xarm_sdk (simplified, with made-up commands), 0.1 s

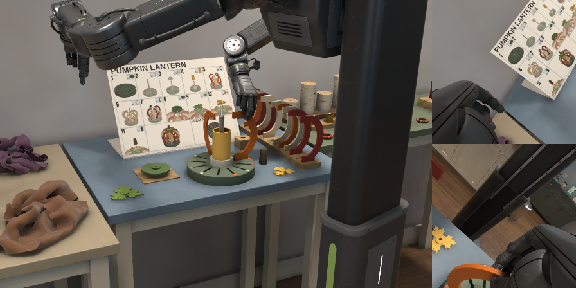R 383 -85 970, 2 7 -100, -95 30 0, 2, tips 13 31 104, 20 45 105, 6 46 105, -8 36 47, -18 35 43. L 574 334 1110, 0 0 -100, -82 57 0, 45, tips 13 0 104, 13 -79 105, 6 -37 62, -8 -34 55, -18 -32 50. Base. Camera -771 1034 1472, 71 -61 -35, -65 -76 1
right.set_servo_cartesian([382.8, -84.6, 969.7, -179.9, 4.3, -107.3])
right.set_gripper_position(17)
right.move_thumb(12.6, 31.4, 104.3)
right.move_index(19.7, 45.4, 105.4)
right.move_middle(5.7, 45.8, 104.8)
right.move_ring(-8.0, 35.6, 47.1)
right.move_little(-18.1, 34.6, 42.9)
left.set_servo_cartesian([573.8, 334.3, 1110.4, -179.8, -0.1, -124.9])
left.set_gripper_position(479)
left.move_thumb(13.0, 0.4, 104.4)
left.move_index(12.6, -78.6, 105.5)
left.move_middle(5.6, -36.6, 62.5)
left.move_ring(-8.0, -33.7, 55.3)
left.move_little(-17.7, -32.4, 49.6)
base.move(0.0, 0.0, 0.0)

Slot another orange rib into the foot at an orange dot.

right.set_servo_cartesian([383.8, -79.1, 965.2, -179.9, 4.4, -107.4])
right.set_gripper_position(0)
right.move_thumb(13.8, 42.8, 99.6)
right.move_index(19.1, 39.4, 103.1)
right.move_middle(5.1, 40.1, 102.1)
right.move_ring(-8.2, 34.9, 47.6)
right.move_little(-17.8, 34.6, 43.0)
left.set_servo_cartesian([573.8, 334.2, 1110.6, -179.8, -0.1, -124.9])
left.set_gripper_position(482)
left.move_thumb(13.0, 0.3, 104.5)
left.move_index(12.6, -78.5, 105.4)
left.move_middle(5.6, -36.6, 62.6)
left.move_ring(-8.0, -33.6, 55.4)
left.move_little(-17.3, -32.5, 48.8)
